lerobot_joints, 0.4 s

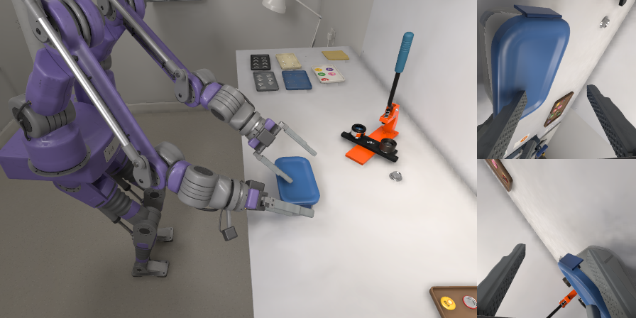R joints 33 37 140 60 37 -117, 592 -450 70, 91 0 -42, -34 61 -71, 80. L joints -41 47 113 -31 33 -20, 617 -331 105, 75 -35 -57, 67 37 65, 78. Torso joints 285. Camera 457 -878 616, 1 75 -66, 100 -3 -2
{"right_j1.pos": 32.7, "right_j2.pos": 37.0, "right_j3.pos": 140.1, "right_j4.pos": 60.3, "right_j5.pos": 36.7, "right_j6.pos": -117.4, "right_grip.pos": 100, "left_j1.pos": -41.4, "left_j2.pos": 47.0, "left_j3.pos": 113.4, "left_j4.pos": -31.1, "left_j5.pos": 32.5, "left_j6.pos": -19.8, "left_grip.pos": 98, "t1.pos": 285.1}

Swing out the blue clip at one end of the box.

{"right_j1.pos": 32.7, "right_j2.pos": 37.2, "right_j3.pos": 138.1, "right_j4.pos": 60.3, "right_j5.pos": 36.8, "right_j6.pos": -117.4, "right_grip.pos": 100, "left_j1.pos": -41.3, "left_j2.pos": 48.1, "left_j3.pos": 114.3, "left_j4.pos": -30.9, "left_j5.pos": 32.9, "left_j6.pos": -20.2, "left_grip.pos": 100, "t1.pos": 284.4}
